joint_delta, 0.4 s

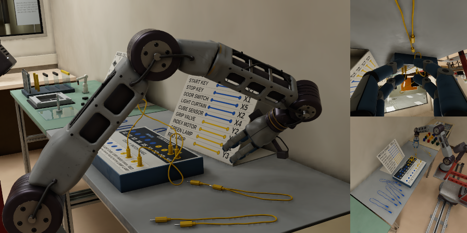R joints 15 37 81 37 100 135, 851 11 115, -34 71 -62, -91 -41 3, 18, tips 18 -17 147, 18 17 147, -18 17 146, -18 -17 146. Torso joints 195. Base. Camera 203 -1000 510, 42 88 -23, 90 -44 -6

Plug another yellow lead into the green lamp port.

R432458611512477449501t500500500i500500500m500500500r500500500
